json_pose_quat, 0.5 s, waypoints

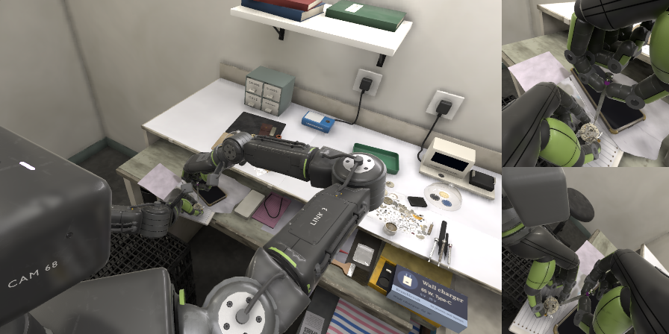R 510 -216 905, 10 3 -100, 58 81 8, 0, tips 18 37 106, 20 52 108, 7 44 67, -10 42 59, -22 41 54. L 500 -207 833, 19 -65 -74, -96 -29 0, 15, tips 16 -25 124, 16 -65 125, 7 -44 71, -9 -41 63, -21 -39 57. Camera -110 -171 1544, 71 -23 -67, -25 -97 7
{"right": {"position": [0.510, -0.216, 0.905], "rotation": [0.042, 0.305, 0.951, 0.027], "gripper": 0.000, "thumb": [0.018, 0.037, 0.106], "index": [0.020, 0.052, 0.108], "middle": [0.007, 0.044, 0.067], "ring": [-0.010, 0.042, 0.059], "little": [-0.022, 0.041, 0.054]}, "left": {"position": [0.500, -0.207, 0.833], "rotation": [0.217, 0.748, -0.557, 0.288], "gripper": 0.015, "thumb": [0.016, -0.025, 0.124], "index": [0.016, -0.065, 0.125], "middle": [0.007, -0.044, 0.071], "ring": [-0.009, -0.041, 0.063], "little": [-0.021, -0.039, 0.057]}}

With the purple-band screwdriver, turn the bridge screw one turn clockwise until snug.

{"right": {"position": [0.512, -0.216, 0.903], "rotation": [0.035, 0.130, 0.990, 0.037], "thumb": [0.018, 0.039, 0.105], "index": [0.020, 0.050, 0.107]}, "left": {"rotation": [0.221, 0.747, -0.558, 0.286], "gripper": 0.011, "thumb": [0.015, -0.028, 0.125], "index": [0.015, -0.062, 0.126], "middle": [0.007, -0.044, 0.070], "ring": [-0.010, -0.041, 0.064]}}
